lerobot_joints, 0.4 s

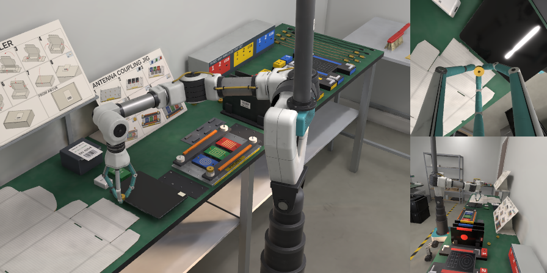R joints 83 -1 -84 62 -102 91 66, 552 169 57, 0 0 -100, -100 6 0, 21, tips 0 -16 200, 15 9 200, -15 9 200. Torso joints 337. Base. Camera -358 1534 1368, 33 -77 -55, -92 -40 0
{"j1.pos": 82.5, "j2.pos": -1.2, "j3.pos": -83.6, "j4.pos": 61.9, "j5.pos": -102.4, "j6.pos": 90.7, "j7.pos": 65.6, "grip.pos": 12, "thumb_x.pos": 0.0, "thumb_y.pos": -15.8, "thumb_z.pos": 199.6, "index_x.pos": 14.9, "index_y.pos": 8.7, "index_z.pos": 199.8, "middle_x.pos": -15.4, "middle_y.pos": 8.9, "middle_z.pos": 199.9, "t1.pos": 337.4, "forward.pos": 0.0, "left.pos": 0.0, "turn_left.pos": 0.0}

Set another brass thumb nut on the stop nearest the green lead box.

{"j1.pos": 84.6, "j2.pos": 8.7, "j3.pos": -84.8, "j4.pos": 74.8, "j5.pos": -99.3, "j6.pos": 91.5, "j7.pos": 27.1, "grip.pos": 4, "thumb_x.pos": 0.0, "thumb_y.pos": -8.4, "thumb_z.pos": 197.4, "index_x.pos": 4.9, "index_y.pos": 4.7, "index_z.pos": 196.8, "middle_x.pos": -5.8, "middle_y.pos": 3.4, "middle_z.pos": 196.5, "t1.pos": 337.4, "forward.pos": 0.0, "left.pos": 0.1, "turn_left.pos": 0.0}
